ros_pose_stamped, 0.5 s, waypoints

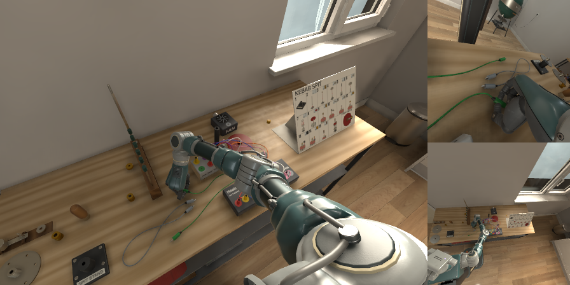R 497 -128 7, -7 -6 -100, -66 75 0, 1, tips 18 35 106, 19 56 107, 6 45 62, -10 43 56, -22 41 51. Base. Camera 122 -43 740, 56 -33 -76, -51 -86 0
pose: {position: {x: 0.4965, y: -0.1278, z: 0.0075}, orientation: {x: 0.354, y: -0.934, z: 0.016, w: 0.041}}
gripper: {position: 0.0008}
thumb: {thumb_x: 0.0182, thumb_y: 0.0347, thumb_z: 0.1063}
index: {index_x: 0.0186, index_y: 0.0563, index_z: 0.1072}
middle: {middle_x: 0.0061, middle_y: 0.0449, middle_z: 0.0623}
ring: {ring_x: -0.0100, ring_y: 0.0434, ring_z: 0.0556}
little: {little_x: -0.0215, little_y: 0.0413, little_z: 0.0509}
base: {forward: 0.0000, left: 0.0000, turn_left: 0.000}

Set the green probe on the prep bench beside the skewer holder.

pose: {position: {x: 0.4989, y: -0.1269, z: 0.0037}, orientation: {x: 0.354, y: -0.934, z: 0.016, w: 0.039}}
gripper: {position: 0.0000}
thumb: {thumb_x: 0.0193, thumb_y: 0.0479, thumb_z: 0.0993}
index: {index_x: 0.0217, index_y: 0.0432, index_z: 0.0991}
middle: {middle_x: 0.0061, middle_y: 0.0450, middle_z: 0.0623}
ring: {ring_x: -0.0101, ring_y: 0.0437, ring_z: 0.0553}
little: {little_x: -0.0211, little_y: 0.0413, little_z: 0.0510}
base: {forward: -0.0001, left: 0.0001, turn_left: 0.000}
